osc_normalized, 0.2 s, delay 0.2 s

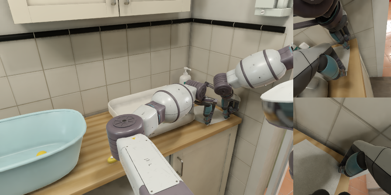R 712 -513 21, 3 1 -100, -2 -100 -1, 0, tips 21 49 154, 24 68 156, 9 54 93. L 731 -383 21, -5 -6 -100, -37 93 -3, 0, tips 20 -47 154, 26 -63 155, 9 -54 88. Camera 82 358 625, 78 -44 -44, -50 -86 -3

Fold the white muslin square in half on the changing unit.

[-0.001, 0.006, 0.005, 0.000, 0.000, 0.000, 1.00, 0.007, 0.030, -0.014, 0.007, -0.029, -0.013, 0.000, 0.005, -0.013, -0.002, -0.007, 0.002, 0.000, 0.000, 0.000, 1.00, 0.000, 0.000, 0.000, 0.000, 0.000, 0.000, 0.000, -0.001, -0.018]
